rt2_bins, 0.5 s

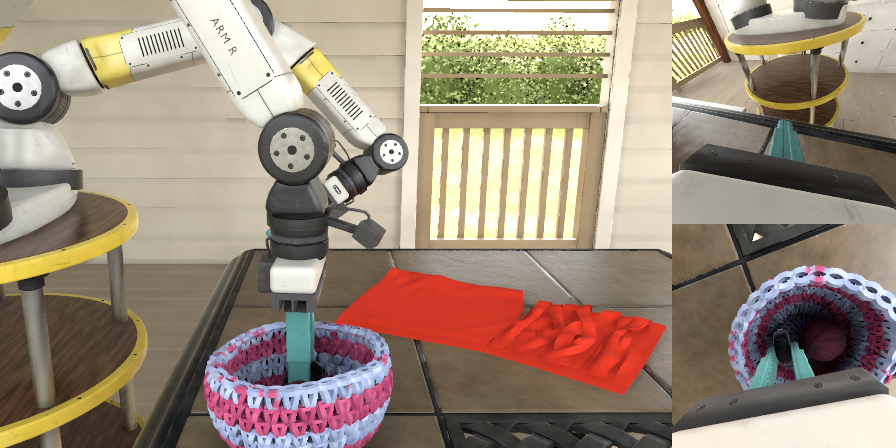R 578 -303 69, 0 1 -100, -9 -100 -1, 24. L 510 139 112, -79 -34 -51, -20 93 -32, 0. Camera 613 -958 412, 1 97 -25, 100 -1 0

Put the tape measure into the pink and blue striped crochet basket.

0 128 128 118 128 128 128 255 128 129 128 128 128 128 254
